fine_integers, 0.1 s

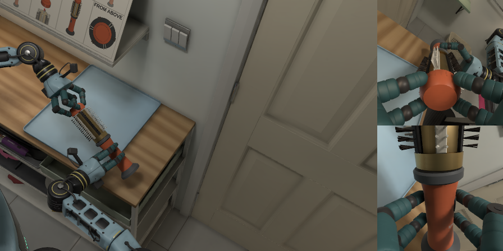R 445 130 115, 90 37 -23, 38 -40 83, 34, tips 18 -25 130, 19 25 130, -19 24 130, -19 -24 130. L 399 259 198, 29 -81 -51, -61 -57 56, 26, tips 19 22 108, 19 -21 108, -19 -23 109, -19 22 109. Base. Camera 178 -460 1213, 40 42 -81, 84 -53 13
44489,12956,11509,16723,14337,16487,3389,1774,-2523,12988,1857,2487,13036,-1857,2430,13021,-1857,-2437,13050,39883,25915,19770,21150,-5666,7101,2650,1865,2153,10805,1857,-2117,10815,-1857,-2255,10904,-1857,2247,10887,0,0,0

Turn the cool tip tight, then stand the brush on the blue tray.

44544,12892,11533,16725,14322,16463,1913,1767,587,11686,2057,-2103,10139,-1657,-2070,10222,-1657,2057,10150,39801,26054,19888,19221,-12638,10587,1139,1865,1332,10379,1857,-723,9923,-1857,-792,10004,-1857,768,9904,3,-15,-2
